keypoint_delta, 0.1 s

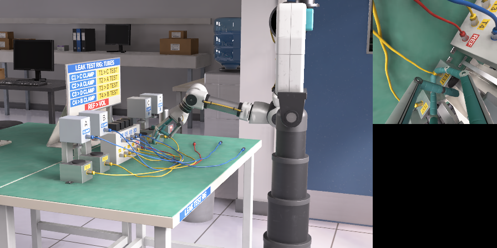R -133 526 2400, -61 76 24, -71 -65 27, 35, tips 0 53 154, 9 0 198, -9 0 198. Base. Camera 562, 0 18 98, 100 0 0

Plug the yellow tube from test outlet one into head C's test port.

R489498504503503498494494502t500500500i478502493m523503493 B500500500
